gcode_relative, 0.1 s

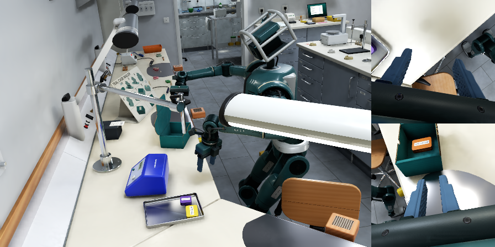R 538 -233 1015, 13 84 -52, 99 -15 1, 20. L 360 446 975, 17 -18 -97, -69 -73 1, 64. Base. Camera 299 1735 1715, 9 -92 -39, -99 -7 -8

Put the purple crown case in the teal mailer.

T2 G91 G1 X-0.9 Y22.9 Z-2.8 A-0.4 B0.1 C-4.1 S64.4
